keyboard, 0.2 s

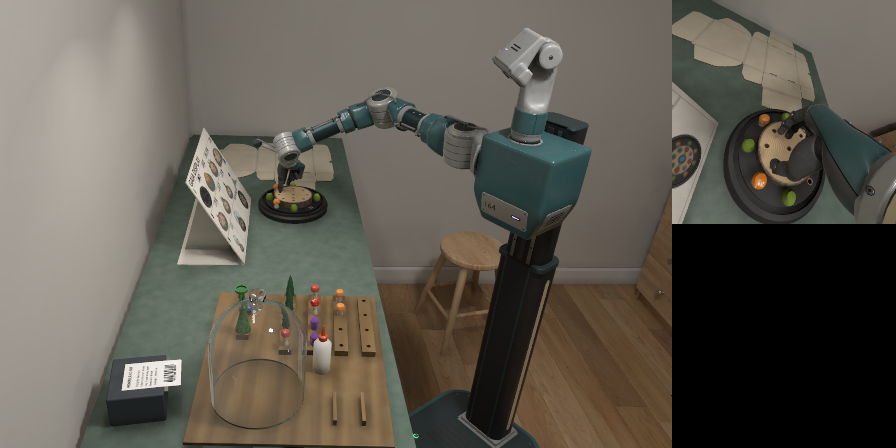R -128 873 1820, -15 99 7, 26 -3 97, 41, tips 15 19 124, 24 74 126, 7 75 125, -10 40 66, -21 39 59. Base. Camera 965, 3 49 87, 100 -6 0

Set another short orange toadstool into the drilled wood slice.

> d19 r2 s52 q6 l1 x1
